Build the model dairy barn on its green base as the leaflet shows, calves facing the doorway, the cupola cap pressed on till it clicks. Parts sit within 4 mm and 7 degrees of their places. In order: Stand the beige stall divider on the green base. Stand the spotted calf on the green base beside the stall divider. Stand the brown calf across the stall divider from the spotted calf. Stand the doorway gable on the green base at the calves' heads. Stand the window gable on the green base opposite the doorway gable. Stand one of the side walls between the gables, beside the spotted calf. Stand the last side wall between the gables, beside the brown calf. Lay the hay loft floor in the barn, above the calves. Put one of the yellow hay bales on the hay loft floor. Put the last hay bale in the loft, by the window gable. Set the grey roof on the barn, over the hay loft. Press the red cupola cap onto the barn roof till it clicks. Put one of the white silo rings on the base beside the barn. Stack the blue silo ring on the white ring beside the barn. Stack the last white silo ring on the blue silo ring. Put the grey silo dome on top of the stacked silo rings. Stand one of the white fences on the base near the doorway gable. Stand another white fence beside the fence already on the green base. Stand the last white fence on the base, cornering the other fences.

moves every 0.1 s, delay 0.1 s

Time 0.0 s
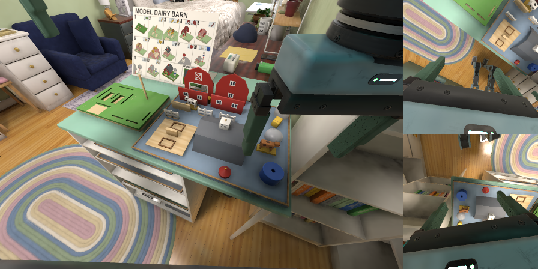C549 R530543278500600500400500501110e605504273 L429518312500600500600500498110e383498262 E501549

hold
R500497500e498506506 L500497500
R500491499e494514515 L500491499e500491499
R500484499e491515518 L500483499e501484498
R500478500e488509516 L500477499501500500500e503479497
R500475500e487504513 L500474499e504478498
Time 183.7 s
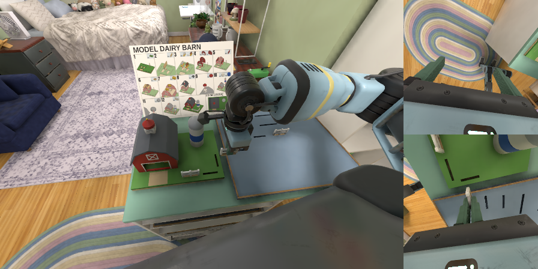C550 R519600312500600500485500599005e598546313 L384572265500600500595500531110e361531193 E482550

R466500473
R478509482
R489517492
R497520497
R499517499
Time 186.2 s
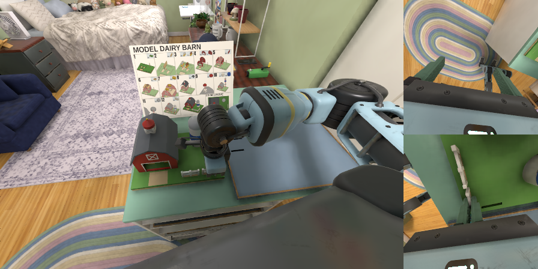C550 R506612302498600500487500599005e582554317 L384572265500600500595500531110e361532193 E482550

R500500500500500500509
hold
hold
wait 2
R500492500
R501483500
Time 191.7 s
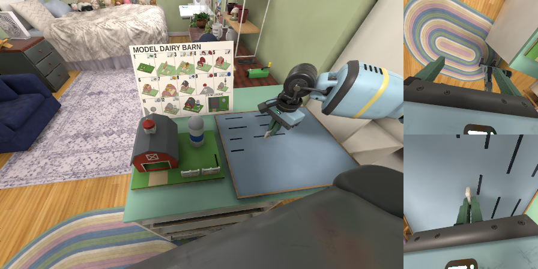C550 R563607339500600501450499587005e625547293 L384572265500600500595500531110e361532193 E482550

R472500487500481501500
R472499487500481500500
R473499487499482500500
R472499487499482500500
R472500487500482500500
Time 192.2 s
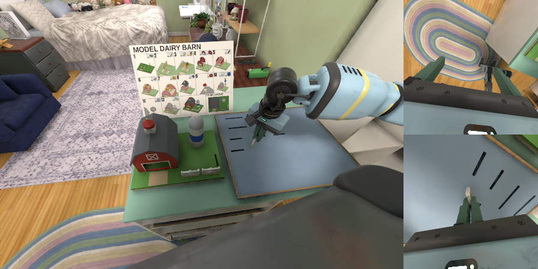C550 R548606332499600500423499564005e618547300 L384572265500600500595500531110e361532193 E482550

R472500487500481500500
R472500487500481501500
R472499487500482501500e481497513
R472499487500482500500e478496514
R472499487500481500500e477501513
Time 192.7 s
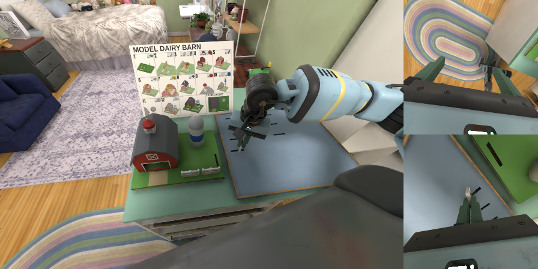C550 R532606324499600500406499533005e608548307 L384572265500600500595500531110e361532193 E482550

R472500487500481500500e478504512
R473500487500482500500e476502512
R474501487500483500500e476501511
R476502488500484500500
R482504492500488500500
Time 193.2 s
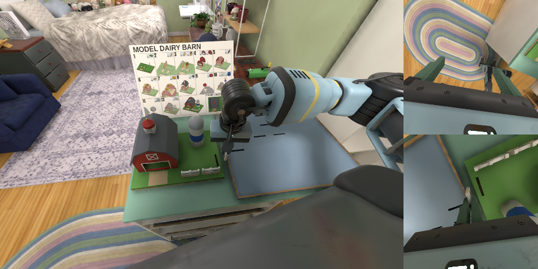C550 R517606317499600500400499498005e595549314 L384572265500600500595500531110e361532193 E482550

R489505495499493501500
R495503498499497501500
R499501499500499500500
R500500500
hold
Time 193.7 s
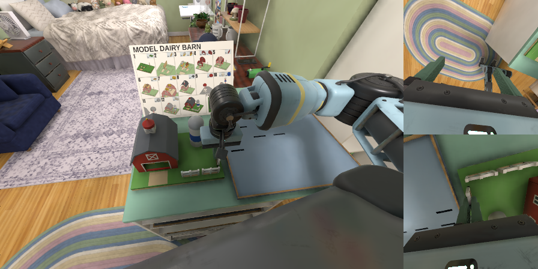C550 R512608314499600499401498486005e590550316 L384572265500600500595500531110e361531193 E482550

hold
R501502500
R501505499500501500500
R501506499
R500506500
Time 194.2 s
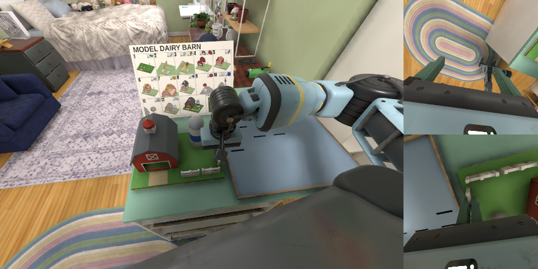C550 R512609314499600499401499486005e590550316 L384572265500600500595500531110e361531193 E482550

R500506500
R500506500
R500506500
hold
hold
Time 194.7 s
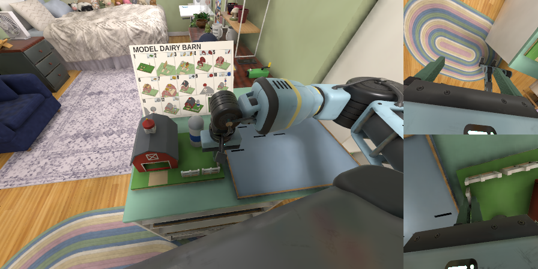C550 R512612314499600500401499486005e590552316 L384572265500600500595500531110e361532193 E482550

hold
R500500500500500500500
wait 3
R500500500500500500510
R500500500500500500509
hold
hold
